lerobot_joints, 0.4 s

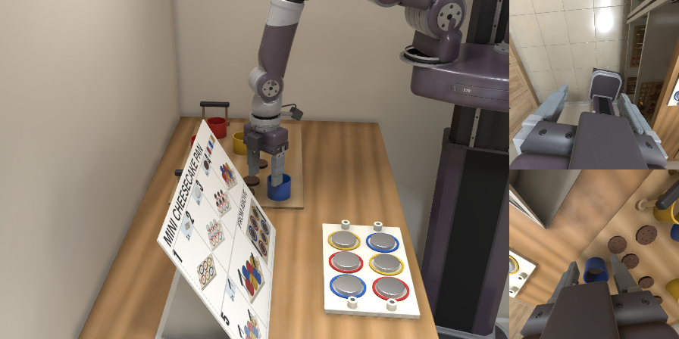R joints 53 63 -5 108 2 15 -31, 300 -505 939, 0 1 -100, -41 -91 -1, 61. L joints 4 25 18 103 0 34 -4, 441 211 1093, 0 0 -100, 0 -100 0, 94. Torso joints 865. Base. Camera 1437 -150 1594, -84 -28 -47, -32 95 0
{"right_j1.pos": 53.1, "right_j2.pos": 62.7, "right_j3.pos": -5.0, "right_j4.pos": 107.7, "right_j5.pos": 1.7, "right_j6.pos": 14.9, "right_j7.pos": -30.6, "right_grip.pos": 65, "left_j1.pos": 3.6, "left_j2.pos": 25.3, "left_j3.pos": 18.0, "left_j4.pos": 103.0, "left_j5.pos": 0.0, "left_j6.pos": 33.6, "left_j7.pos": -3.6, "left_grip.pos": 100, "t1.pos": 865.3, "forward.pos": 0.0, "left.pos": 0.0, "turn_left.pos": 0.0}

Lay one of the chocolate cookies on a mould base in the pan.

{"right_j1.pos": 58.9, "right_j2.pos": 67.2, "right_j3.pos": -6.6, "right_j4.pos": 98.8, "right_j5.pos": 0.1, "right_j6.pos": 20.5, "right_j7.pos": -36.5, "right_grip.pos": 65, "left_j1.pos": 3.6, "left_j2.pos": 25.4, "left_j3.pos": 18.0, "left_j4.pos": 102.9, "left_j5.pos": 0.0, "left_j6.pos": 33.6, "left_j7.pos": -3.6, "left_grip.pos": 100, "t1.pos": 865.3, "forward.pos": -0.1, "left.pos": 0.1, "turn_left.pos": 0.0}
